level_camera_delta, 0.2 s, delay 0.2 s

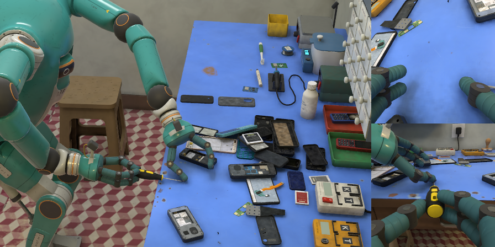R -118 994 1347, 99 12 -2, -2 -2 -100, 12, tips 0 -15 145, 12 13 146, -12 16 146. L 50 996 1363, 45 57 -69, -89 35 -29, 61, tips 0 39 145, 12 -39 146, -12 -39 147. Camera 1784, 1 53 85, 100 -2 0

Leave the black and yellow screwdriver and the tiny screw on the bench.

R509494474500504494488t500518492i500488495m500481492 L500501500500500500501t500501501i500500500m500500500
